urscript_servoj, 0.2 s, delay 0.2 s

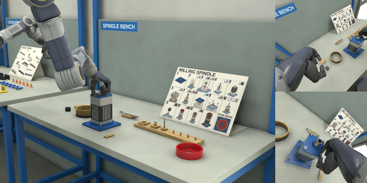R joints 18 19 -64 86 -13 -73 58, 479 -34 1009, 0 0 -100, 99 -13 0, 6, tips 18 32 106, 18 62 108, 6 43 74, -10 40 66, -22 39 59. L joints 76 38 -52 88 66 -86 -21, 462 352 1152, -8 -33 -94, -97 25 -1, 8, tips 18 -30 106, 18 -64 108, 6 -43 74, -10 -40 66, -21 -39 59. Torso joints 843. Base. Camera -478 -1222 1382, 70 68 -22, 70 -71 1
servoj([0.3150, 0.3369, -1.1254, 1.4947, -0.2309, -1.2674, 1.0073]) # right
rq_move(239) # right
set_thumb([0.018, 0.032, 0.106]) # right
set_index([0.018, 0.062, 0.108]) # right
set_middle([0.006, 0.043, 0.074]) # right
set_ring([-0.010, 0.040, 0.066]) # right
set_little([-0.022, 0.039, 0.059]) # right
servoj([1.3297, 0.6667, -0.9121, 1.5432, 1.1433, -1.4981, -0.3721]) # left
rq_move(233) # left
set_thumb([0.018, -0.030, 0.106]) # left
set_index([0.018, -0.064, 0.108]) # left
set_middle([0.006, -0.043, 0.074]) # left
set_ring([-0.010, -0.040, 0.066]) # left
set_little([-0.021, -0.039, 0.059]) # left
set_torso([0.843])
set_base([0.000, 0.000, 0.0000])

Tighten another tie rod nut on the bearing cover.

servoj([0.3158, 0.3355, -1.1252, 1.4865, -0.2329, -1.2591, 1.0085]) # right
rq_move(255) # right
set_thumb([0.018, 0.037, 0.106]) # right
set_index([0.018, 0.057, 0.108]) # right
set_little([-0.021, 0.039, 0.059]) # right
rq_move(232) # left
set_thumb([0.018, -0.031, 0.107]) # left
set_index([0.017, -0.064, 0.108]) # left
set_middle([0.006, -0.044, 0.074]) # left
set_ring([-0.010, -0.040, 0.065]) # left
set_base([0.000, 0.000, -0.0001])
